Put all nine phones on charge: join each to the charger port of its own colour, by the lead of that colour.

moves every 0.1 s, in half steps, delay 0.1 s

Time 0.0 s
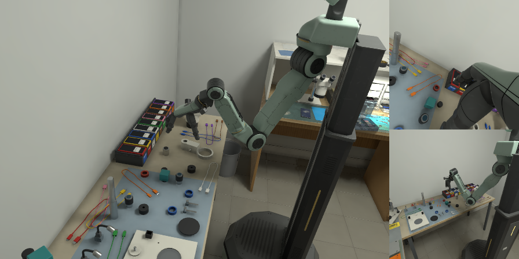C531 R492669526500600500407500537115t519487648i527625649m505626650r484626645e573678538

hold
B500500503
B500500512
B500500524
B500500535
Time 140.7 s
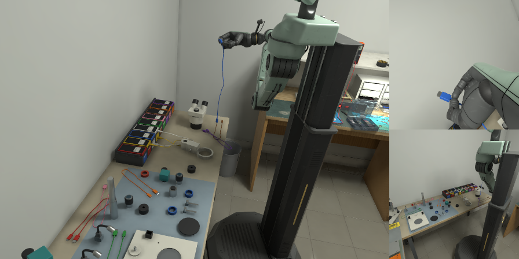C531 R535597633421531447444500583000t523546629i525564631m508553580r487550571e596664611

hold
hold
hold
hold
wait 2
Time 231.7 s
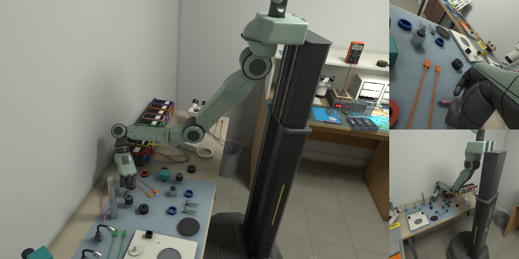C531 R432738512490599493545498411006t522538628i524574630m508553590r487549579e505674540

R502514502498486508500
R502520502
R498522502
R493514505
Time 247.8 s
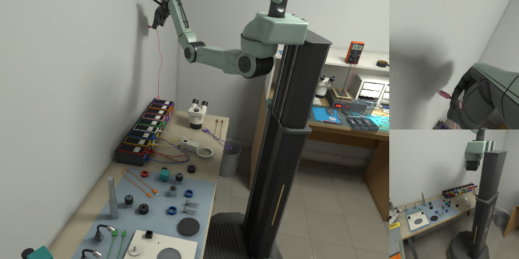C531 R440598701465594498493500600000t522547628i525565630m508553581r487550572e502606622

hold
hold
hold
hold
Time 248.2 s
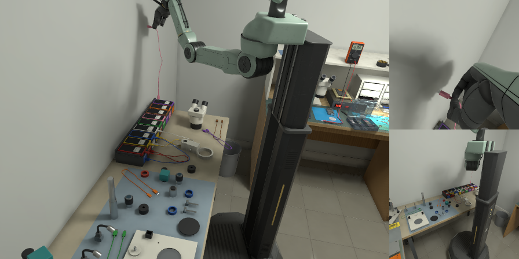C531 R440598701465594498493500600000t522547628i525565630m508553581r487550572e502606622

hold
hold
hold
hold
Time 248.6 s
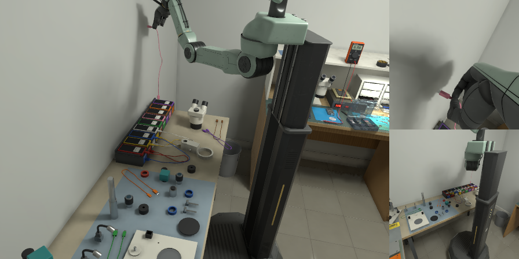C531 R440598701465594498493500600000t522547628i525565630m508553581r487550572e502606622

hold
hold
hold
hold
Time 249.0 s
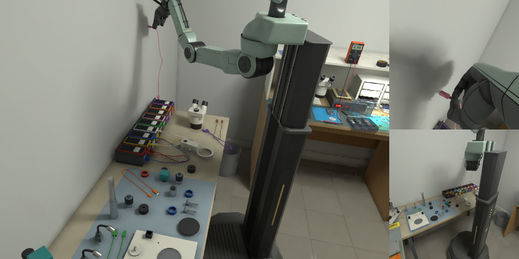C531 R440598701465594498493500600000t522547628i525565630m508553581r487550572e502606622

hold
hold
hold
hold
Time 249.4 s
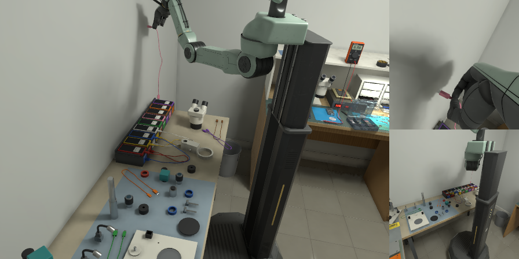C531 R440598701465594498493500600000t522547628i525565630m508553581r487550572e502606622

hold
hold
hold
hold
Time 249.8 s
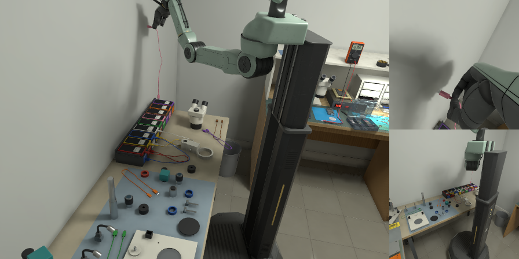C531 R440598701465594498493500600000t522547628i525565630m508553581r487550572e502606622

hold
R500520498
R503544495
R517564479
R531574462498500500500
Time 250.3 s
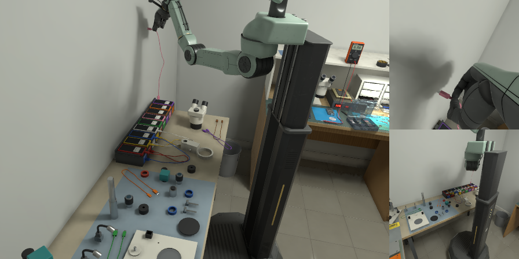C531 R441604700465594498493499600000t522547628i525565630m508553581r487550572e504615620

R543578448t501503499
R548576441i501497498m500500499
R552576442498500498500r500501499
R555578449499500496500
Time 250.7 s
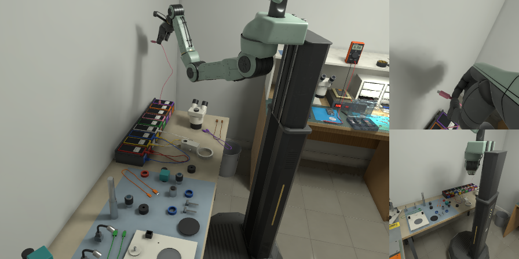C531 R450621688465594498493500600000t522547629i525565630m508553580r487550572e509637613

R559578456499498494500
R564578461498498491500
R568576464498500489500m500500501r500499501
R567576466498500489500
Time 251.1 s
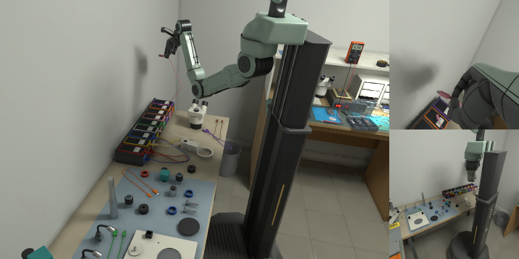C531 R464639679469595498493499600000t522547629i525565630m508553580r487551571e518655605

R567578466498500489500
R565578466500498490500
R560578460500498490500
R555578455500500490500
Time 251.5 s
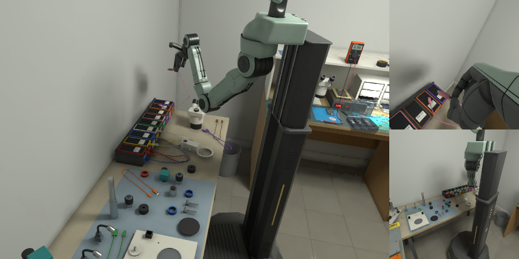C531 R478656671476597499492499600000t522547629i525565630m508553581r487550572e529669594

R548580449500500490500
R543582446498500489500m500500499r500501499
R541582446498498489500i500497499
R540582443500498492500i500498499
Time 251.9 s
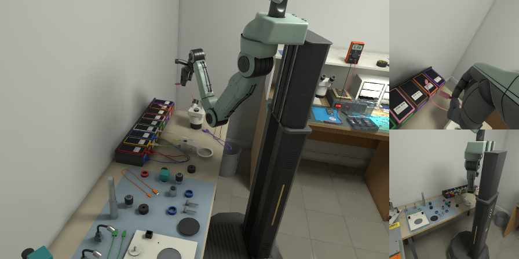C531 R489674660483599499492500600000t522547629i525565630m508553580r487550571e538681577

R532582442500500490500
R522584439501500488500m500500501r500499501
R504584435501498486500
R488582436502498484500
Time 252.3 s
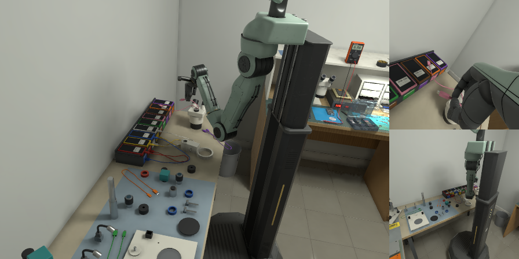C531 R496692647491600499491500600000t522547629i525565631m508553580r487550571e548688559

R463578444500498482500
R442570456500498484500t501503498i501497498m500500499r500501499
R426550475501498486500
R415530495500498490500
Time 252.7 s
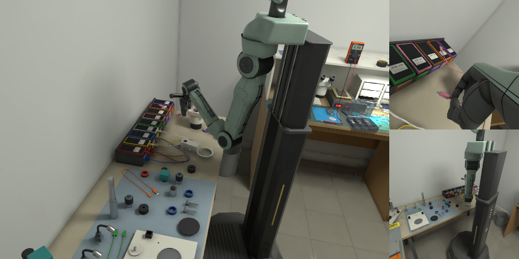C531 R487709635504600500490500599000t522547628i525565630m508553580r487550571e547689553

R410516506500498492500
R411512511501498494500
R413512511501498496500m500500501r500499501
R418514510501498496500
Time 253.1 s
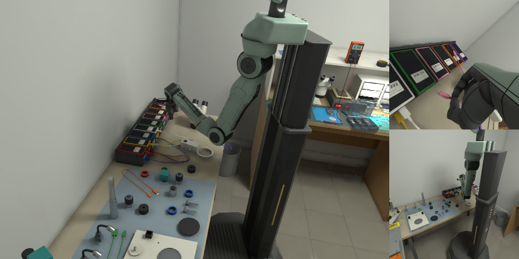C531 R468713637511599501489500599000t522547628i526565630m508553580r487551571e533685560

R426522510501498496500
R438530511
R451534509
R464536506
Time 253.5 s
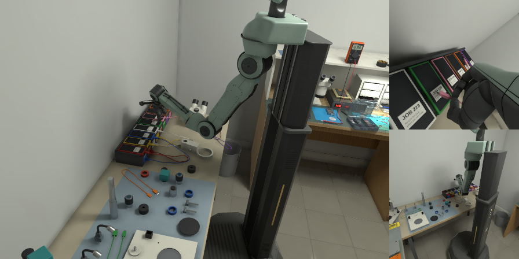C531 R452718639514599501488500599000t522547628i526565630m508553580r487550572e522680564

R481534504
R494528501
R500514500
R502504500i500497499
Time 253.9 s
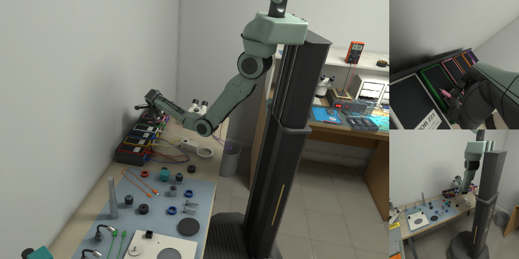C531 R448725640514599502488500599000t522547628i526565630m508553580r487550572e521679564

Rt500503499
Rt500502499i500498499
hold
Rt501500500i500500499m500500502r500500502
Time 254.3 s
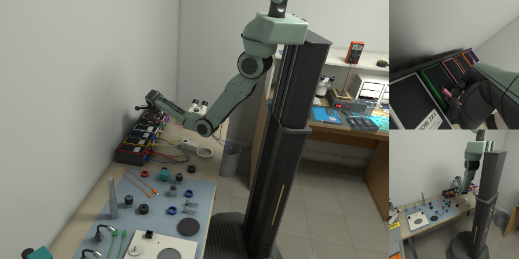C531 R448725640513599502488500599000t522547628i525565630m508553580r487550572e521679564

Rt500495500i499505500m500500506r500499505
Rt500492500i499509500r500499507
Rt500492501i499508501m500501504r500499506
Rm500500503
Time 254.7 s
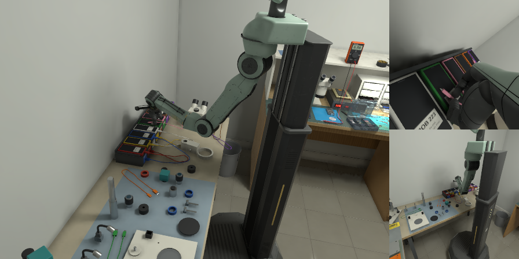C531 R448725640513599502488500599001t522541628i524571630m508553586r487549578e521679564

Ri499503501
Rm500500502
Rm500500502
Rt500501500
R500498500
R500482500
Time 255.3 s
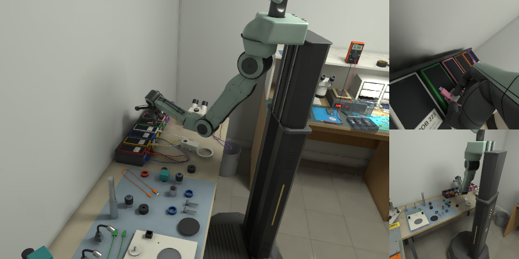C531 R448725640513599502488500599006t522538629i524575631m508552590r487548580e521679564

R501466504500502500500
R504464519501510506500i500499500
R508470537504520511500
R511480550505526515500
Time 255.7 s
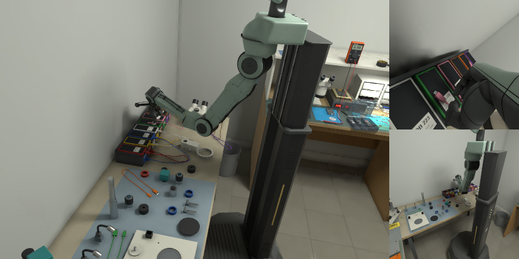C531 R449719643510599502493499600006t522539629i524575631m508553590r487548580e520678567

R514492555504530517500
R515496559506532520500
R513496558508532520500
R513496558506532518500
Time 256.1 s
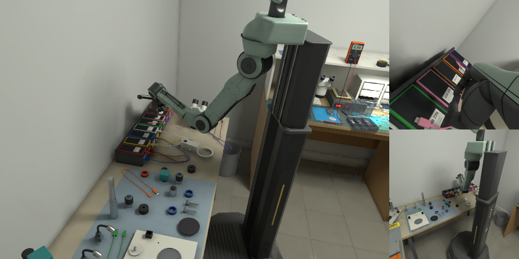C531 R451717655497600505517496599005t522539629i524574631m508553590r487548580e520676572

R513496558506532518500
R511494558506532520500
R514496556506532520500
R513498558508530520500
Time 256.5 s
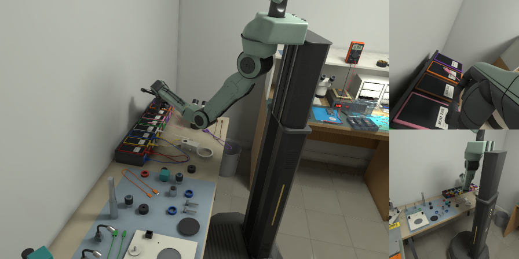C531 R454716669484598511541497591005t522539629i524574631m508553590r487548580e518673578

R514498563506530518500
R516502573505528515500
R517506580505524513500
R514510565505514507500
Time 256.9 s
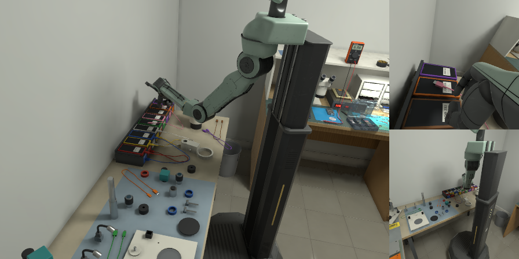C531 R456716684474595519560500580005t522539629i524574631m508553590r487548580e516667587

R509508543502504502500
R503502521
R501500504
R500498500502500500500
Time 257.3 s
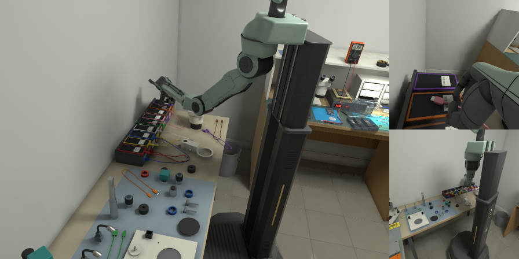C531 R458717693473594521563501577005t522539629i524574631m508553590r487548580e515664591

hold
R498502500
R495510505500492500500
R491516512500486498500
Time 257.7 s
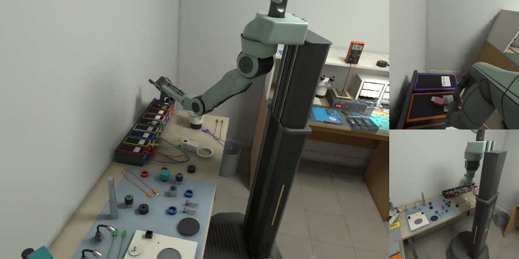C531 R458718693473594521563501578005t522539629i524574631m508553590r487548580e515664591

R491524514500486498500
R491528510500488500500
R497528505
R500522502
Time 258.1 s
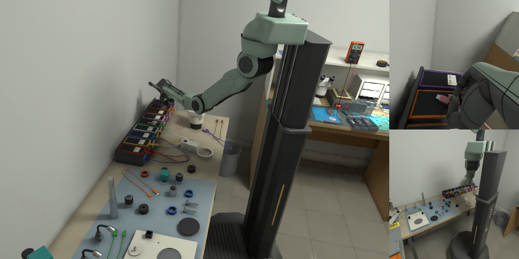C531 R456723695472594518555500584005t522539629i524574631m508553590r487548580e515663593

R500514498
hold
hold
hold
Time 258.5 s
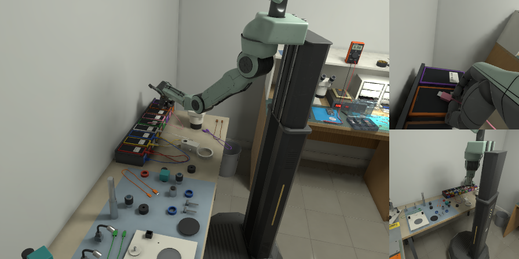C531 R456725695471594519555500584005t523540629i524574631m508553590r487548580e515663593

Rt500502500i501496500
Rt500503500i501495500
Rt500503500i501495500
Rt499503500i500495500
Rt499503500i500495500
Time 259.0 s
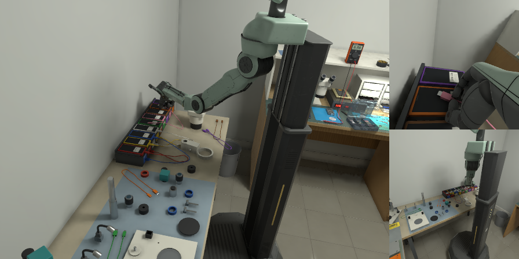C531 R456725695471594519555500584000t523543628i525568631m508553590r487548580e515663593

Ri500495500
Rt500503501i501496500
Rt500503501
Rt500499500i500499499
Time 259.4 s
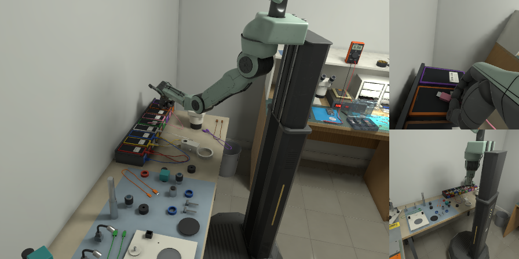C531 R456725695471594519555500584000t522546629i525564632m508553590r487548580e515663593

Rt500502499i500496498m500500499r500500499
Rt500503498i500495497m500500496r500500497
Ri501495498r500500496
Rm500500496r500500496
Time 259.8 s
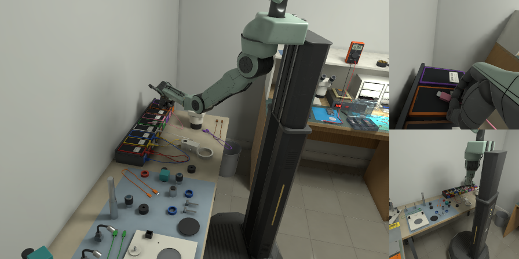C531 R456725695471594519555500584000t523545628i525563631m508553587r487548577e515663593

Rt500504498m500500496r500500496
Rt500505498i501495497m500500496r500500497
Rm500500496r500500497
Rt500506498i501494497m500500496r500501497
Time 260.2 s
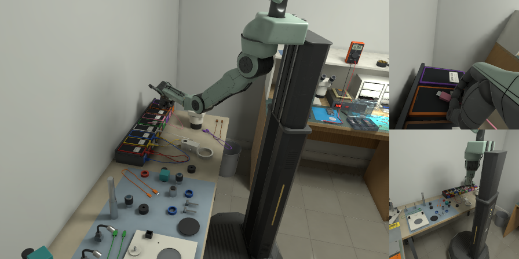C531 R456725695471594519555500584000t523545628i525563631m508553582r487548573e515663593

R500494500
R500480500m500500497r500501497
R508468500500496500500t500504498i501495497m500501497
R523462497500490498500t500503499i501496498m500501499r499502499
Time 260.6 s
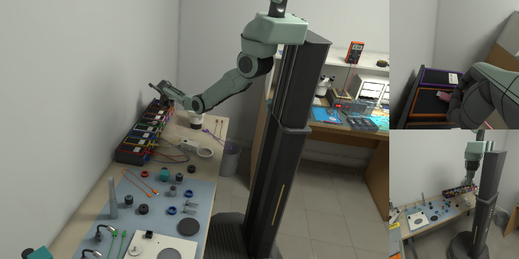C531 R456722695471594518554500584000t522546629i525563631m508553578r487550569e516664592

R546468494499482496500m500500501r499501501
R572484492497474493500m500500502
R589498489497468493500t501504498
R593500488497466493500t501505497i501495497
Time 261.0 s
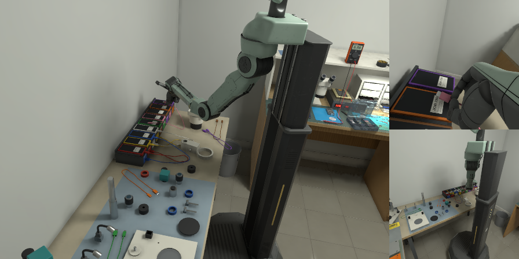C531 R471718693473596512537499593000t522545629i525563631m508553579r486551570e528673587

R574518490497472493500m500500498r500501499
R543552493499484496500t501506497i501494496r500501498
R517578498498494498500t501507497i501493496m500500498
R504582501
